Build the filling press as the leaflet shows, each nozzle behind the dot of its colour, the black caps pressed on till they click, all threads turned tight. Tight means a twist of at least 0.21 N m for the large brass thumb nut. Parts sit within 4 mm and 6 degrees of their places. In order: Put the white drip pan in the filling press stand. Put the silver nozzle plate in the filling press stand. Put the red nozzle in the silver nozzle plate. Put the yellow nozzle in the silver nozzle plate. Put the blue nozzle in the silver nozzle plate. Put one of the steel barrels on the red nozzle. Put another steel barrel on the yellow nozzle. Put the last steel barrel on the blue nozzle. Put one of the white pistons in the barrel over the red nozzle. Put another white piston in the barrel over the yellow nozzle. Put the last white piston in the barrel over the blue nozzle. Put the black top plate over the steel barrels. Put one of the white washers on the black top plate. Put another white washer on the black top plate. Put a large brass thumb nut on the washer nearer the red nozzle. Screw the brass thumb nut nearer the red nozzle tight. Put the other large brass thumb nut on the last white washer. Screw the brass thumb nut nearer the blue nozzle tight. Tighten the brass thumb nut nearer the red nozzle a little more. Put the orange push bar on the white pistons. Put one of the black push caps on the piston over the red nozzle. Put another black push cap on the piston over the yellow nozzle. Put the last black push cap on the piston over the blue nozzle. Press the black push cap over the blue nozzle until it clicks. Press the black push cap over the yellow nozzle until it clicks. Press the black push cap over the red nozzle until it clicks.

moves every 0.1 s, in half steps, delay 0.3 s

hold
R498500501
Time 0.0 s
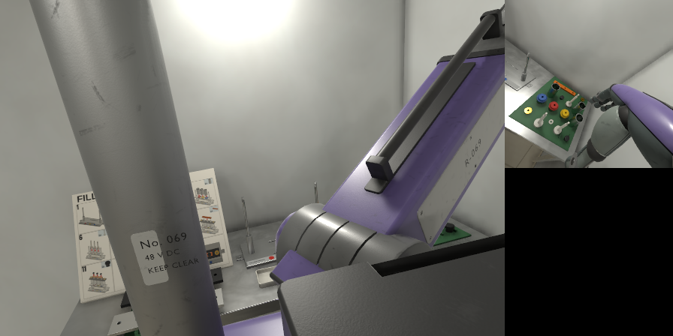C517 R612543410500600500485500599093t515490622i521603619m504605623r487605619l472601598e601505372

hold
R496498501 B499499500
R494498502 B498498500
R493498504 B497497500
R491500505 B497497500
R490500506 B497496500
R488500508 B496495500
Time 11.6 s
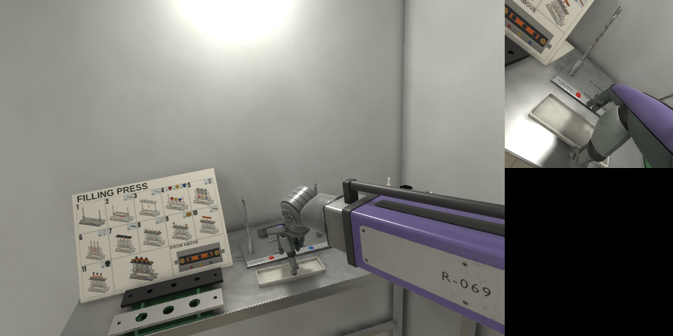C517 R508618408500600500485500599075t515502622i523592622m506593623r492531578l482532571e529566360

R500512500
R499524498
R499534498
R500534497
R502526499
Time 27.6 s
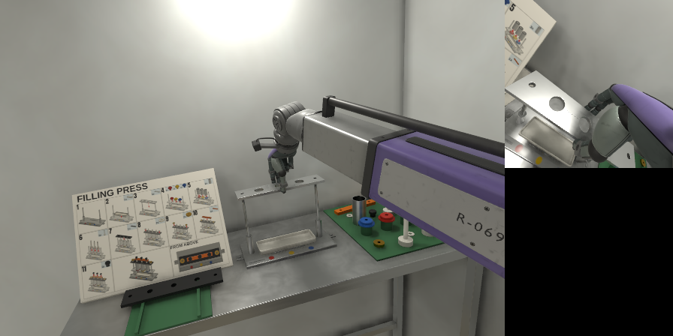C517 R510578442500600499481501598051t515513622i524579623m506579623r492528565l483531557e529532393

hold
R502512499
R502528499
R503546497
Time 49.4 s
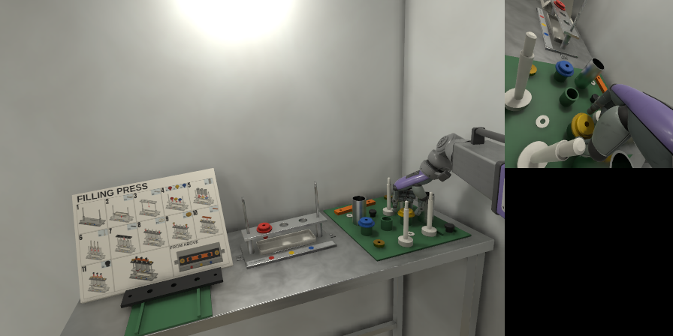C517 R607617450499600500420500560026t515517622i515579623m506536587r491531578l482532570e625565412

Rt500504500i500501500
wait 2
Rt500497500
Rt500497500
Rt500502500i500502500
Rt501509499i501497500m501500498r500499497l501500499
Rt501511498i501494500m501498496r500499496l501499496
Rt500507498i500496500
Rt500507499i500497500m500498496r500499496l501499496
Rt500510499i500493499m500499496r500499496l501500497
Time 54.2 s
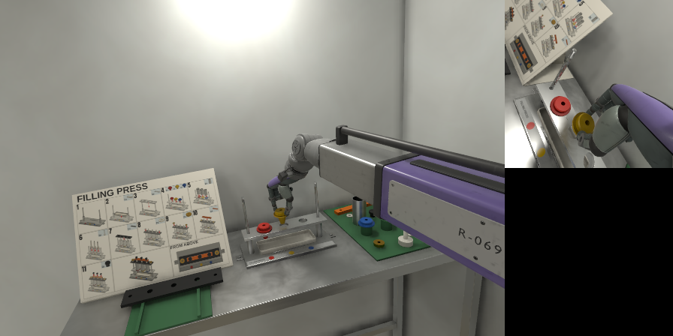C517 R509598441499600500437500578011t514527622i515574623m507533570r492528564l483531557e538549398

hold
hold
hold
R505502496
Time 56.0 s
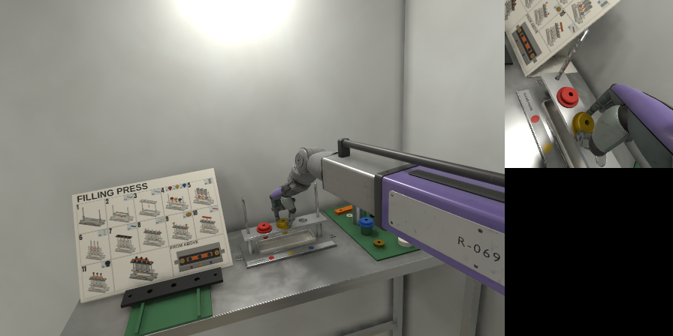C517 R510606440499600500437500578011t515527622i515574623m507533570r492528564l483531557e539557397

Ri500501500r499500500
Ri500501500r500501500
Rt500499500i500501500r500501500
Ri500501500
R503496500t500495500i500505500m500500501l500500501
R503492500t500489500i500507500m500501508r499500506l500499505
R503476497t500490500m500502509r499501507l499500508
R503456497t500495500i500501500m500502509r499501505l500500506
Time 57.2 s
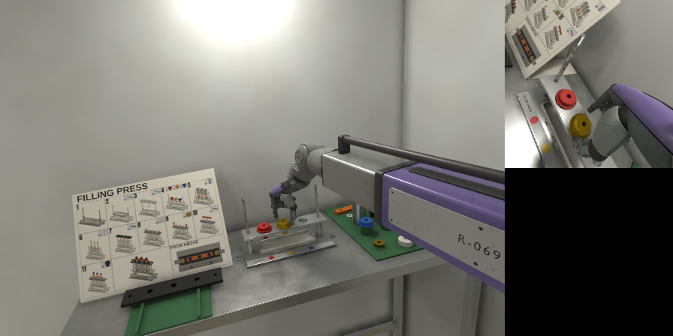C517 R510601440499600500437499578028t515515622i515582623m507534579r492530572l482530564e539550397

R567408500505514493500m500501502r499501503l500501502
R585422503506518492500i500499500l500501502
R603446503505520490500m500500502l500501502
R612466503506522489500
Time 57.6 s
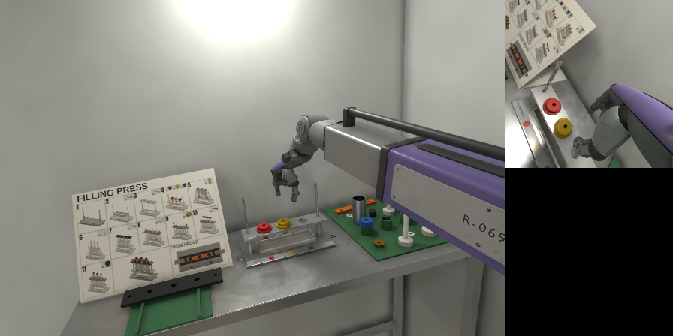C517 R514584441501600501440500580027t515516622i515579623m507536584r492531576l482532568e542538397

R617486504505522488500
R620496504507524486500
R617514504505524488500
R612532503505522488500
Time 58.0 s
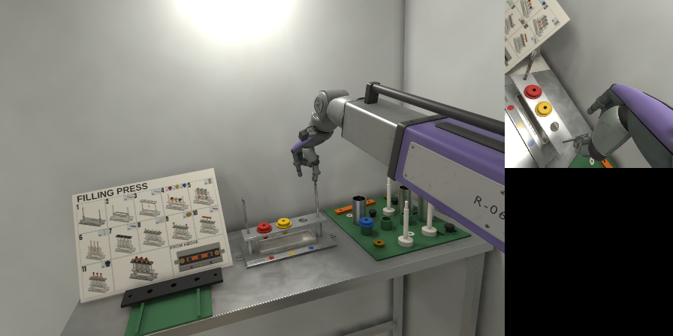C517 R535572442508600505452500588026t515516622i515578623m506536587r491532578l481532570e556528392

R602554504505520488500
R589572505504518489500
R571590502502514490500
R554602501502512493500
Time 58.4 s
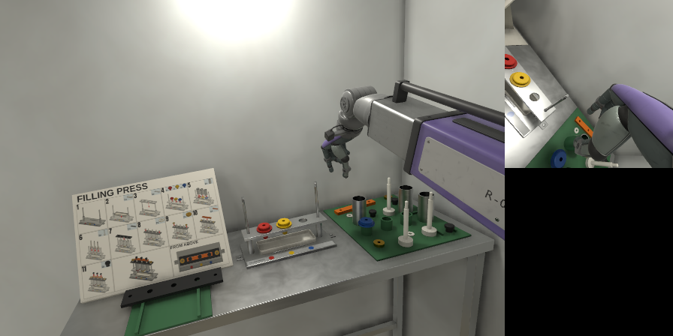C517 R555575442515599506465500594026t515516622i515578623m506536587r491532578l481532570e565530391

R534606500
R523602499502504496500
R511582498500502497500
R504556499
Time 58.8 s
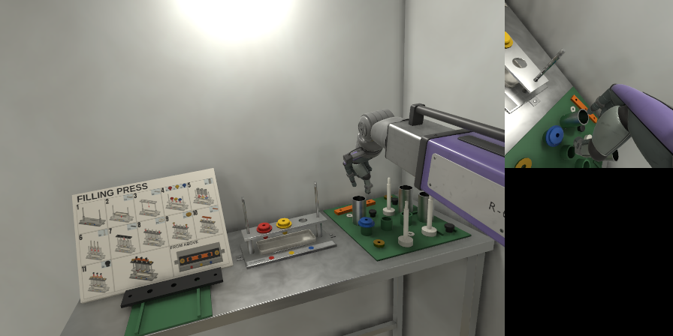C517 R571593443522597506475500597026t515516622i515578623m506536587r491532578l481532570e573548389

R502528499
hold
hold
hold
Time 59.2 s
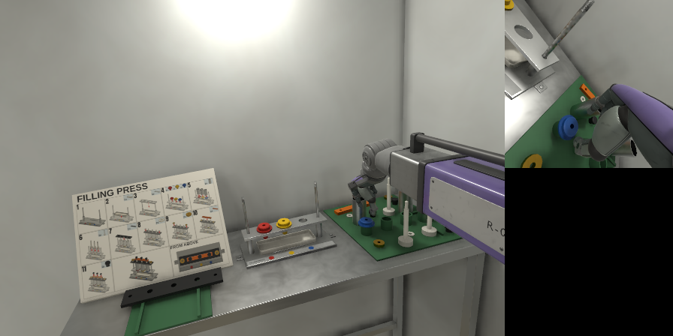C517 R573607443523597506476500597026t515516622i515578623m506536587r491532578l481532570e574558389

hold
R499498498
hold
hold
hold
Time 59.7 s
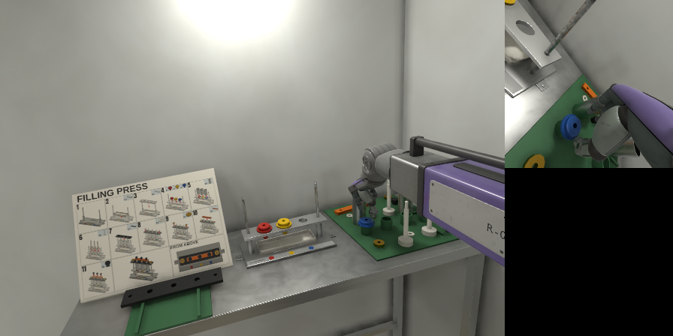C517 R573609443524597506476500597026t515516622i515578623m506536587r491532578l481532570e574559389

R500512500
R500524500
R500534500
R502532499
R500526497
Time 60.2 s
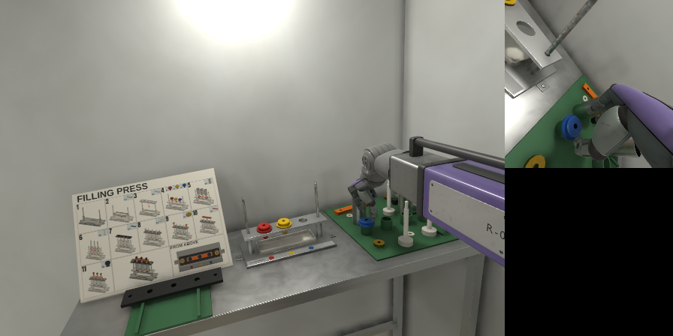C517 R573610443524597505476500597026t515516622i515578623m506536587r491532578l481532570e573561389

R502514499
R502506499
hold
hold
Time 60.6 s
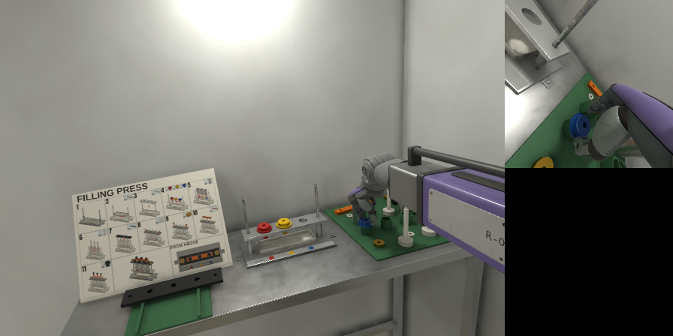C517 R572616443524597506476500597026t515516622i515578623m506536587r491532578l481532570e573565389

hold
Rt500502500
Rt500504500i500499500
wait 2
Rt500499500i500499500
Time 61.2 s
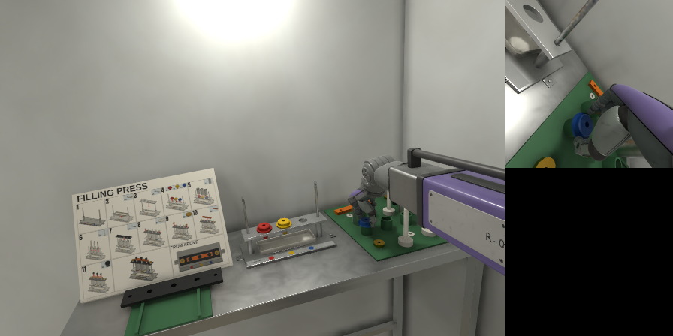C517 R573617443524597506476500597025t515518622i515578623m506536587r491532578l481532570e573565389

hold
Rt500503499i501500500l501500500
Rt501509498i501495500m500499497r500499497l501499498
Rt501510498i501493500m500498496r500499496l502499496
Rt501509499m500498496
R502500499t501509499i500493499m500498496r500499496l501499496
Rt501510499i500492499m500499496r500499496l501500497
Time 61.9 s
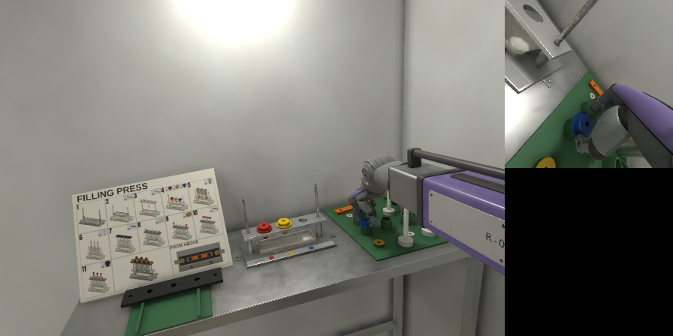C517 R573617443524597506476500597018t515522621i516575623m506535584r491531576l482532568e573565389

R502492499t501511498i500491499r500499496
R502476499t501512498i501491499m500499497r500499496l501500498
R500456500t501513497i501490499m500499496r500499496l501500498
R500440500t501514496i501488498m500499496r500499496l501500497
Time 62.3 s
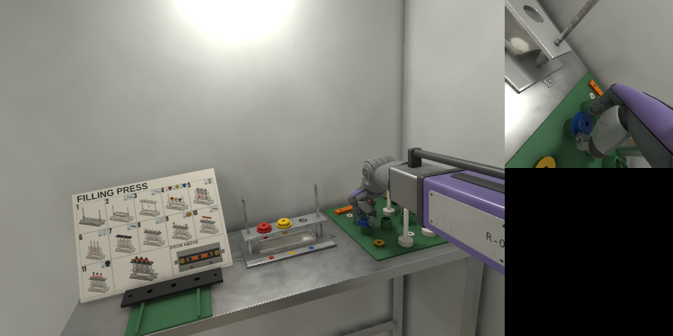C517 R573616443524597506476500597014t515524622i515572623m507534580r491530573l483531564e573565389

R500426500t500509498i500492499m500499496r500499496l501500497
R499410498t500507498i500493499m500500497r500500496
R493394498
R486388499i501491499
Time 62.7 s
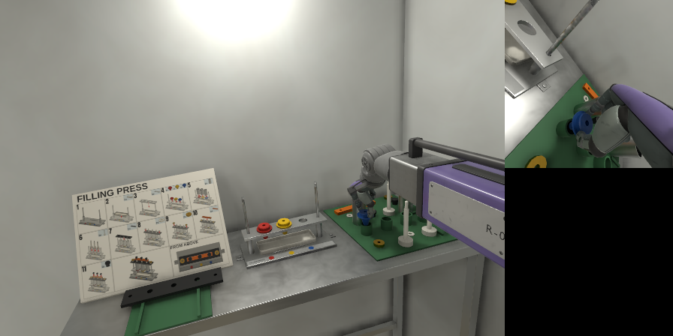C517 R572608443524597506476500597012t515526622i515573623m507533576r491529569l483531561e573560389

R474386501t500509498i501490499m500500498r500500497
R463388500t501511497i502488498m500500498l500500499
R448396501t501513497i502487498m500500497r500500496
R432406501t501514496i502485498
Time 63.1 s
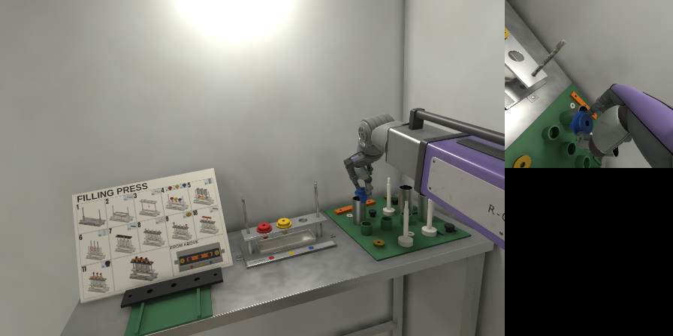C517 R570585443523597506476500597013t515525622i515573623m507533573r492529567l483531559e571540390

R415424500t501516496i502484498
R402440500l501500500
R394464500m500500499
R391490502i501484497
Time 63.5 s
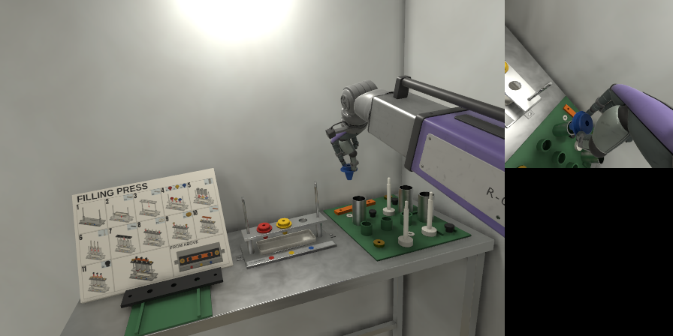C517 R557567444524597506476500597012t515526622i516572623m507533571r492529565l483531557e560524391

R398522501
R411554501
R433582500
R453600498
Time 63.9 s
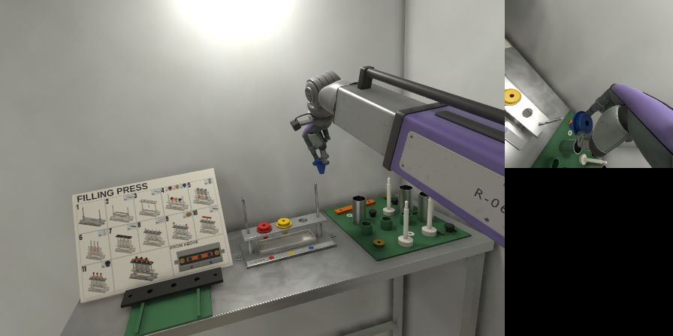C517 R538563444524597505476500597012t515526622i516572623m507533570r492529564l483531557e547521392

R472608498
R483608499
R494590500
R499566498
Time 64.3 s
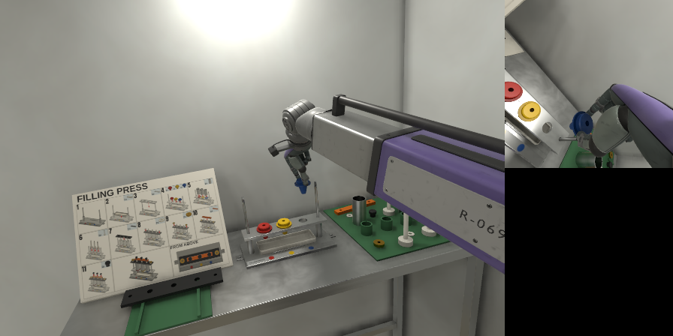C517 R526580445524597505476500597012t515526622i515572623m507533570r492529564l483531557e535532393

R502538499
R503516497t501513496i502487498
Rt500508498i501492499
Rt500507498i501493499m500500501l501500501
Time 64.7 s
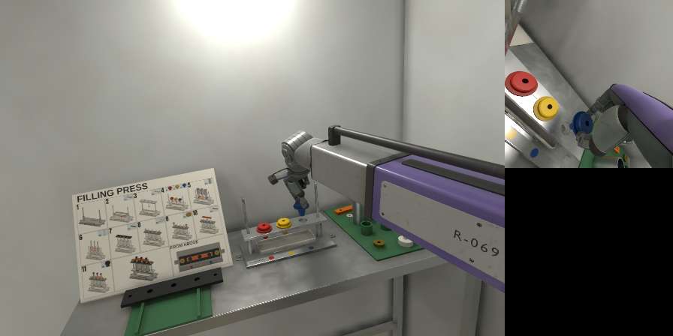C517 R524597445524597505476500597012t515526622i515572623m507533570r492529564l483531557e532549393

Rm500500502r500501499l501500502
Rm500500503r500501500l501500503
hold
R503500497
R502506493
R502512493
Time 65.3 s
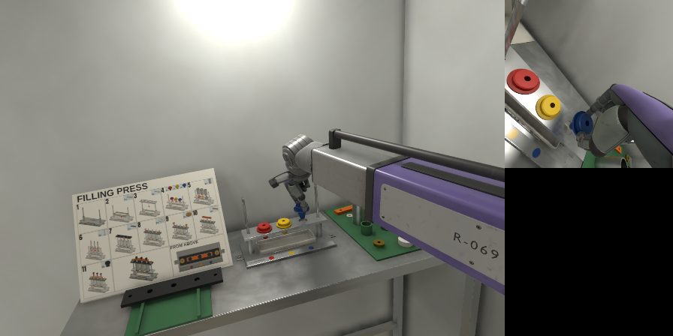C517 R524598444524597506476500597013t514525622i515573623m507533572r492529565l483531558e533550392

R502514496
R503518497
R503528497
R503532497
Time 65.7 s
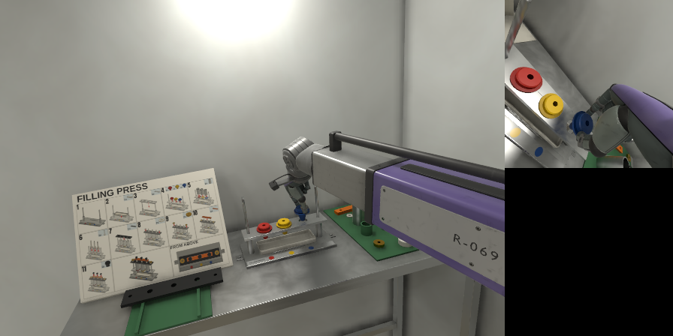C517 R524600444524597506476500597012t514526622i515573623m507533573r492530566l483531559e533551392

R502528499
R502516499
R502506499
hold
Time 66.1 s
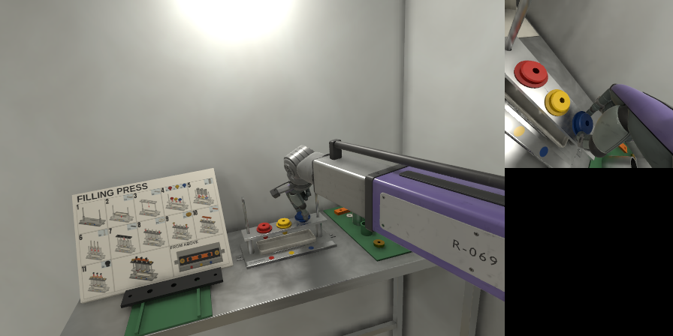C517 R524605444524597506476500597012t514526622i515573623m507533573r492530566l483531559e533555392

hold
Rt501505499i501494500m500500501r499500500
R503500500t500502500i500498500r499500500l500500501
Rt500499500i500501500m500500499r500500499l500500499
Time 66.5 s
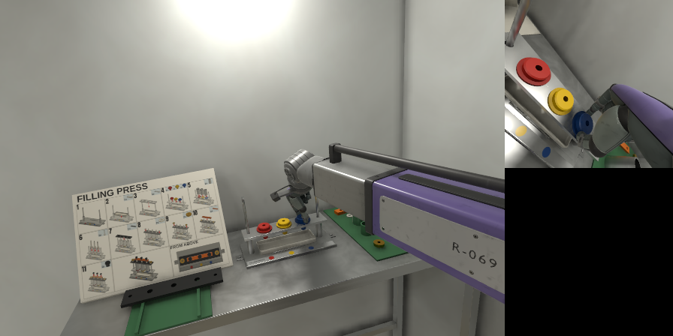C517 R524607444524597506476500597013t514525622i516573623m507533573r492530566l483531559e533557392

Rm500500499r500500499l500500499
Rt500499500i500501500l501500500
Rt500499500i500501500
R503498497t500497500i500504500
R503494497t500495500i500506500
R502484499i500506500
R503472500i500503500m500500502r500500501l500500502
R502468499t501497500i500499500m500501508r500500505l500501504
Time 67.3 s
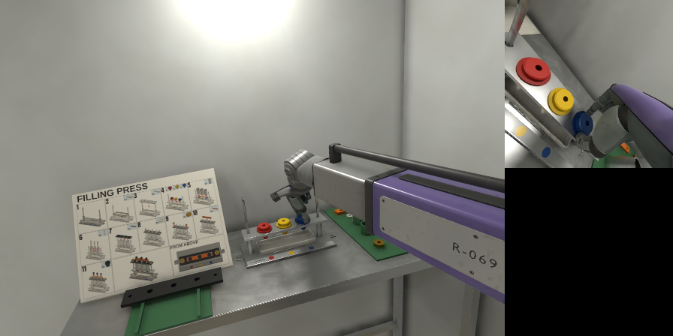C517 R524607444524597506476500597017t514523622i515576623m507533572r492529566l483531558e533557391

R503470497m500502509r500500506l500500505
R502480499i500498500m500503509r499500506l500500506
Rm499503507r499500505l500501507
Rm499501503r499501503
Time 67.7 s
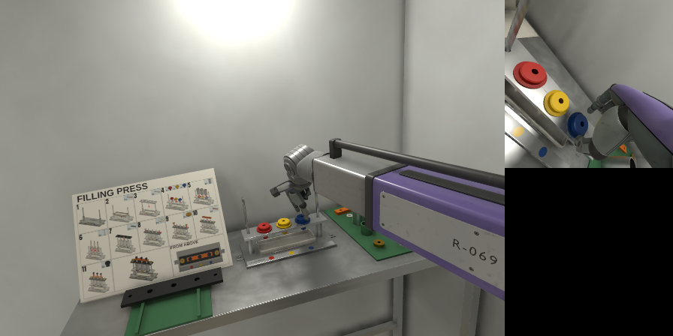C517 R524603444524597506476500597023t514519622i515580623m507533575r492529568l483531560e533554392

Rm500501503r500501503l500502505
Rm500501502r500501502l500501502
Rt500499500i500501500m500501503
Rt500493501i501507500m499505508l500500501
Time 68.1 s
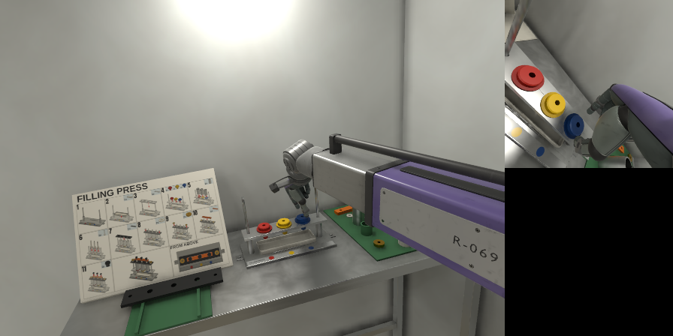C517 R524601444524597506476500597025t515517622i515578623m506536584r491530576l482532567e533552392

Rt500484501i503516498m498525529
Rt500477501i506521497m498548536
Rt500479499i506519496m500556527l500500502
Ri506511497m502543510
Rm502528501
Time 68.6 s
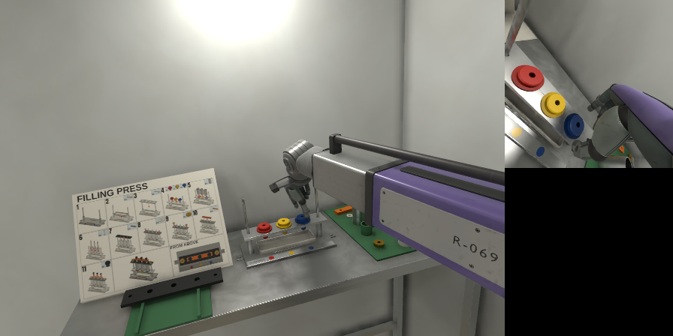C517 R524601444524597506476500597046t515508623i517589622m505548604r491531578l482532569e533552392

hold
hold
R504478499t500503500i500497501m500493499
R508456501t500507500i500494502m500488499
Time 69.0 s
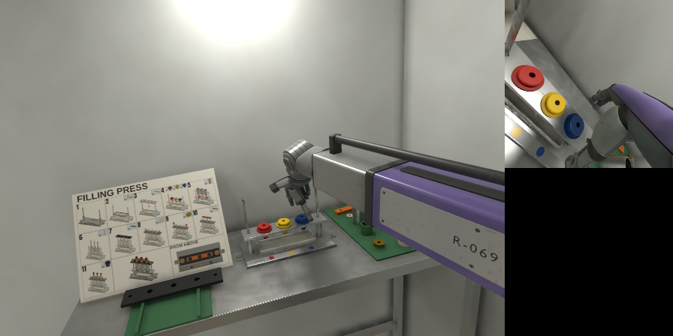C517 R524601444524597506476500597093t515491622i524603619m506601623r491531578l482532570e533552392

R524430506498502504500t500510500i500491503
R546420513498504507500t500511500i500491503m500491500
R576434524498508510500t500511500i500491502m500494500
R600462532498510513500t500510500i500493501m500494500
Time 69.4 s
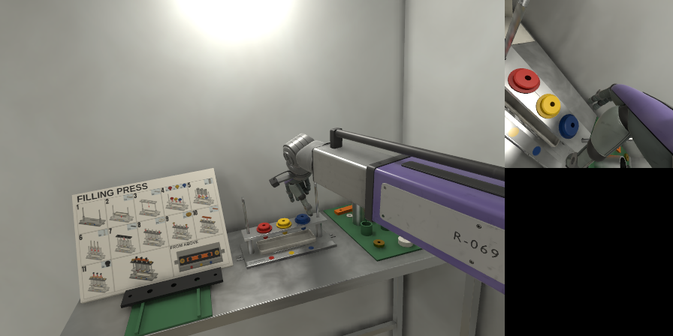C517 R525594444523597505477500597085t515496622i524598621m506595622r491531578l482532570e534546392

R614494536498512515500t500503500m500495500
R617516536498512515500t500501500i500495500
R614534536499512514500t500501500
R612542535499510514500
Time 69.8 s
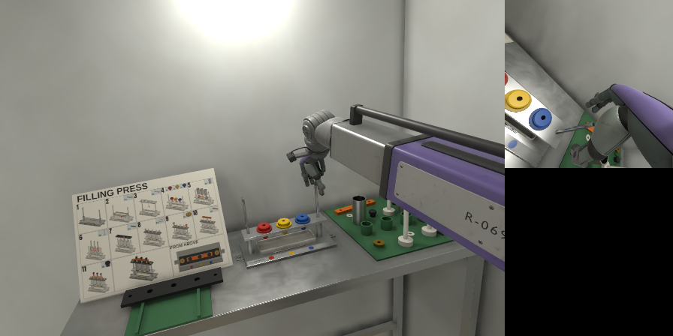C517 R539585449516599503481500598066t515507622i524589623m506588623r491531578l482532570e545539396

R605546533499510514500t500501500i500498500m500499500
R597546529499510514500t500505500i499497501m500496500r500500498l501500499
R576538524501508510500t500501500i500501500m500499500r500501500l501501501
R553526515500506506500i500501500
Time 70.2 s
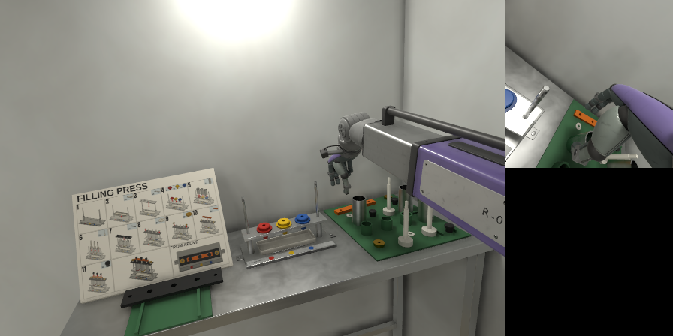C517 R560592456506600500488500599062t515509622i524585623m506586623r491531578l482532570e565543403

R527512506m500502500r500500501
hold
R502498499
Rr500500499
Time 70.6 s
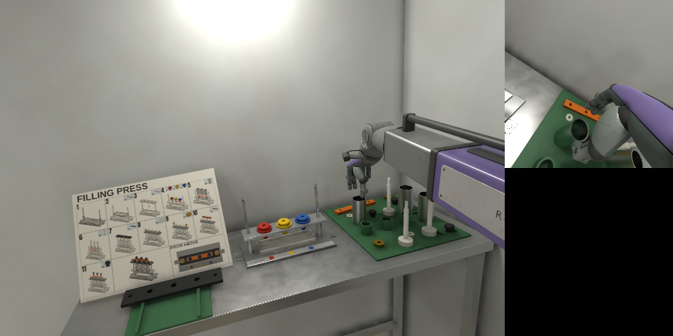C517 R574599460500600500493500600059t515510622i524585623m506584623r491532578l482532570e579550407

hold
R500506497
R500520497
R502534499
R500538500
R502534499
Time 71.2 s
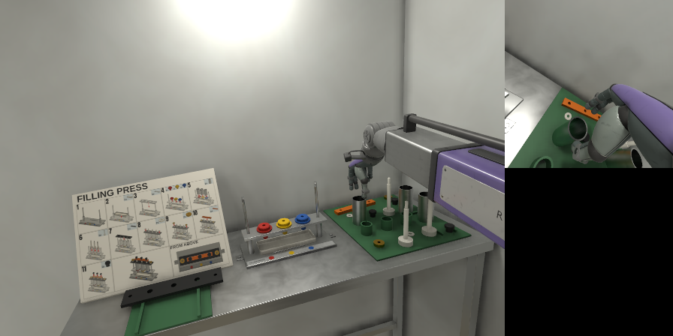C517 R574599460500600499494501600060t515510622i524585623m506585623r492532579l482532571e580550408

R500524497
R502512499
hold
hold
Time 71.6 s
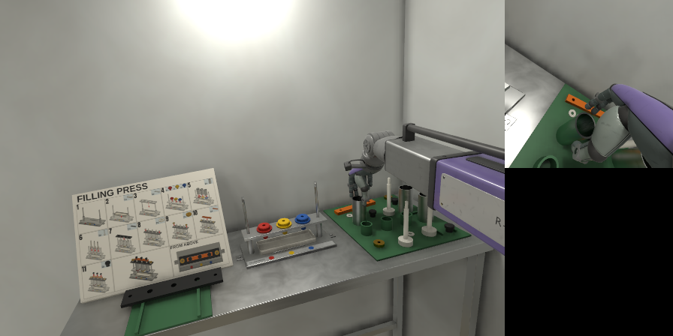C517 R574607460500600499494501600060t515510622i524585623m506585623r492532579l482532571e580557408

hold
Rt500502500i500498500m500498500
Rt500505500i500494500m500495500
hold
Rt500504500i500494500m500495500
Ri500495500m500495500
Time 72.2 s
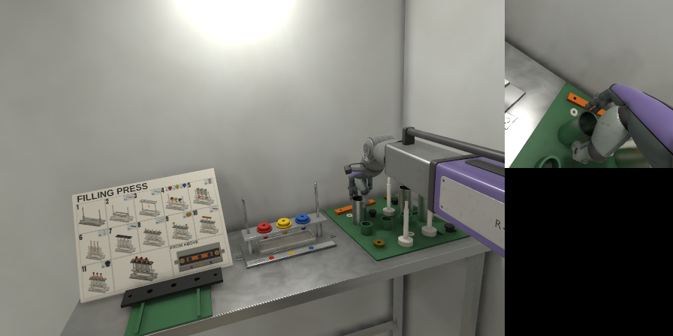C517 R574608460500600499494501600059t515510622i524584623m506584623r492532579l482532571e580558408

Ri500495500m500495500
Rt500502500i500495500m500495500
Rt499503500i500495500m500495500
Rt499503500i500495500m500495500
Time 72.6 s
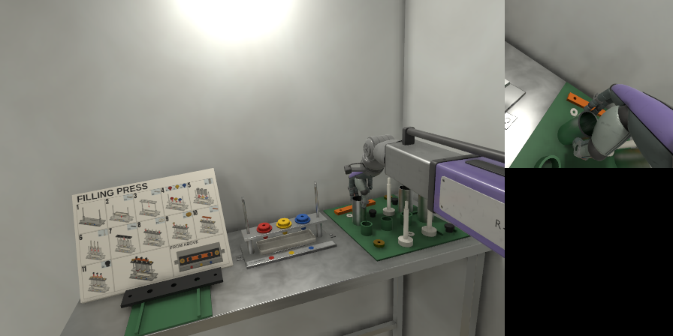C517 R574608460500600499494501600048t515515622i524577623m506579623r492532579l482532571e580558408

Rt500504500i500495500m500495500
Rt500499500i500501500m500495500
Rt500505499i499497500m500499500
Rt501514497i499493499m500495498r500499496l501499497
